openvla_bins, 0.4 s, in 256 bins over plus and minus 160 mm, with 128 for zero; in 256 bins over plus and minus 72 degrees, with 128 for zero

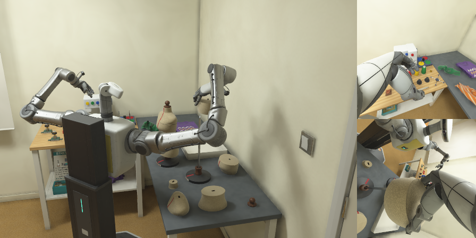R 162 -92 1725, 13 56 82, -99 3 14, 104, tips 8 -19 129, 25 116 134, 7 113 135, -11 110 132. L -618 -176 2193, 55 74 39, 21 33 -92, 59, tips 12 -13 134, 25 -89 136, 7 -88 135, -11 -43 71. Base. Camera 985, 0 -94 -34

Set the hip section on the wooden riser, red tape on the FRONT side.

102 135 138 128 107 120 250 128 128 128 128 128 128 128 128 128 128 129 128 128 128 128 128 128 128 146 128 128 128 128 128 128 128 128 128 128 128 128 128 128 128
